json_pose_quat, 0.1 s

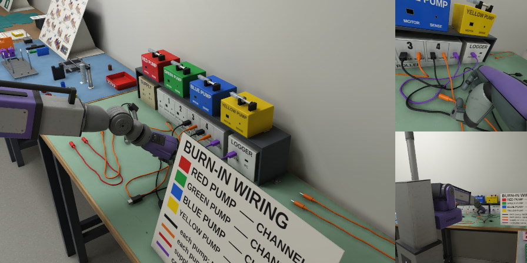R 699 195 845, 12 39 -91, 96 -29 1, 7, tips 18 30 104, 18 66 105, 6 37 87, -8 32 78, -18 32 71. Base. Camera 596 -807 1530, 16 84 -51, 98 -20 -1
{"arm": {"position": [0.699, 0.195, 0.845], "rotation": [0.123, -0.784, -0.584, -0.169], "gripper": 0.007, "thumb": [0.018, 0.030, 0.104], "index": [0.018, 0.066, 0.105], "middle": [0.006, 0.037, 0.087], "ring": [-0.008, 0.032, 0.078], "little": [-0.018, 0.032, 0.071]}, "base": [0.000, 0.000, 0.000]}

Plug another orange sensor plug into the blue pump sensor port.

{"arm": {"position": [0.700, 0.197, 0.843], "rotation": [0.121, -0.785, -0.585, -0.164], "middle": [0.006, 0.036, 0.087], "little": [-0.018, 0.033, 0.071]}}
